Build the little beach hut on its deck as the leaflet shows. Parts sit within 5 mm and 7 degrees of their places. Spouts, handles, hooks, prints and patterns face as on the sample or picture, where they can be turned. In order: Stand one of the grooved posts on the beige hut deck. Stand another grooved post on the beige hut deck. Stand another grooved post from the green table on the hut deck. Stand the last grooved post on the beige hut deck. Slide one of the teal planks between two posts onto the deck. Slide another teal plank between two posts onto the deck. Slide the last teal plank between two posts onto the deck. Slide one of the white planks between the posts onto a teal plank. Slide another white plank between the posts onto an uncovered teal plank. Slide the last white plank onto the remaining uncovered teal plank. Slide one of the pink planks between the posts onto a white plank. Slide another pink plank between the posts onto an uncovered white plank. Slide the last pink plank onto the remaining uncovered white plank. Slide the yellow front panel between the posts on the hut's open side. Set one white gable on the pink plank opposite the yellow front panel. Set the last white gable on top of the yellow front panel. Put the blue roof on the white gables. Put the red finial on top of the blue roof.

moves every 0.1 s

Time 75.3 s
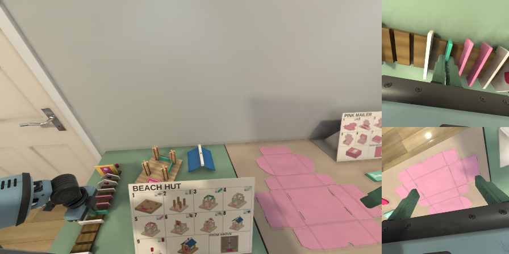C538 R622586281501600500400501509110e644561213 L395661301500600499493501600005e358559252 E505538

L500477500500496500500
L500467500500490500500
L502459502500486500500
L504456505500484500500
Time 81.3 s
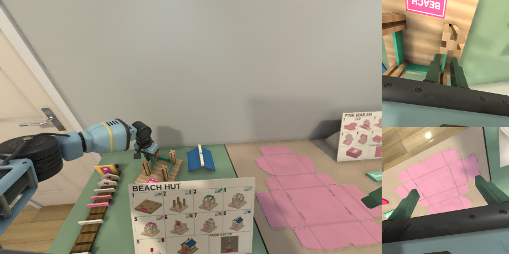C538 R622586281501600500400501509110e644561213 L444644358501600499407501536020e402565300 E505538

L498450497499513500500
L494454488499515500500
L489462477500517500500
L481480466500516500500e465485479
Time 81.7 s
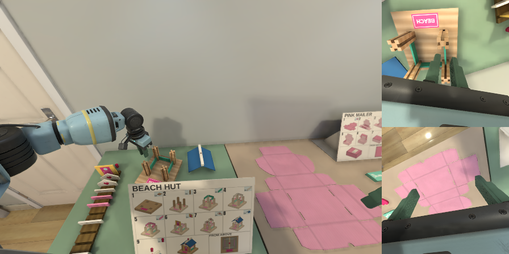C538 R622586281501600500400501509110e644561213 L441626351500600499418501557020e392556296 E505538

L476496457500515500500
L475507453500514500500
L475510454499513500500
L475511453499513500500
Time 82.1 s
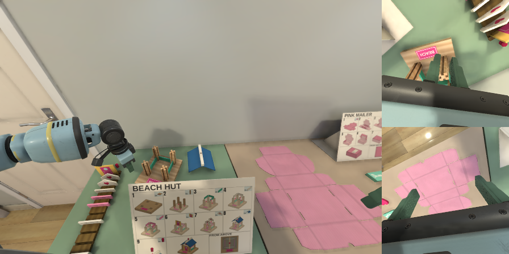C538 R622586281501600500400501509110e644561213 L430629331500600499431501573020e376554283 E505538

L476511454500513500500
L475511454500513500500e473498463
L475512454499512500500
L475511454499512500500
